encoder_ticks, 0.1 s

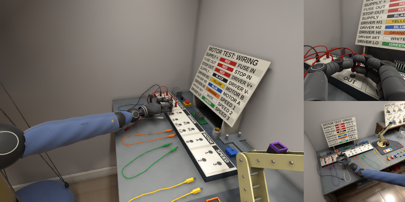R joints 22 21 -51 72 25 2 126, 967 -94 81, 96 29 -3, 29 -96 0, 1, tips 0 -14 159, 15 6 161, -15 11 161. Torso joints 934. Base. Camera 543 -840 538, 34 81 -47, 92 -39 0
2298,2293,1468,2864,2336,2070,3477,1,0,-14,159,15,6,161,-15,11,161,934,0,0,2048

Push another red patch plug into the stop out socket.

2299,2286,1472,2853,2334,2076,3484,0,0,-1,151,15,-5,154,-15,0,155,934,0,0,2048
